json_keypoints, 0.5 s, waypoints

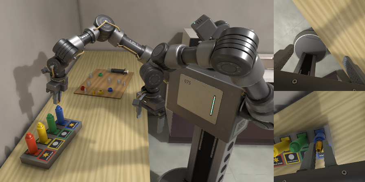R 581 -496 174, 12 -18 -98, -83 -56 0, 17. L 384 -45 214, 0 0 -100, 0 -100 0, 110. Base. Camera 868 440 742, -57 -66 -49, -76 65 1
{"right": {"points": [566.3, -474.9, 291.2, 596.0, -486.0, 174.0, 565.6, -506.7, 174.1]}, "left": {"points": [384.4, -45.1, 333.7, 384.4, -110.1, 213.7, 384.4, 19.9, 213.8]}, "base": [0.0, 0.0, 0.000]}

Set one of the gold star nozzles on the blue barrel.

{"right": {"points": [566.9, -473.9, 284.7, 589.8, -489.2, 167.5, 572.9, -500.7, 167.4]}, "left": {"points": [384.1, -45.2, 334.1, 384.1, -110.1, 214.1, 384.1, 19.9, 214.1]}, "base": [0.1, 0.0, 0.000]}
